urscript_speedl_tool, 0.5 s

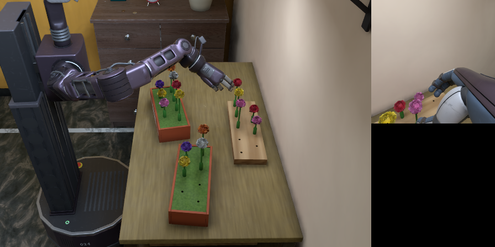R 140 729 1062, 49 79 36, 63 -4 -78, 44, tips 13 11 105, 20 68 105, 5 68 105, -8 34 55, -18 33 50. Base. Camera 965, 0 65 76, 100 0 0

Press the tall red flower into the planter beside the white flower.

speedl(in_tool([0.126, -0.090, 0.158, 0.06, -0.08, 0.03]), a=5)
rq_move(115)
set_thumb([0.000, 0.000, 0.000])
set_index([0.000, 0.000, 0.000])
set_middle([0.000, 0.000, 0.000])
set_ring([0.000, 0.000, 0.000])
set_little([0.000, 0.000, 0.000])
set_base([0.000, 0.000, 0.000])
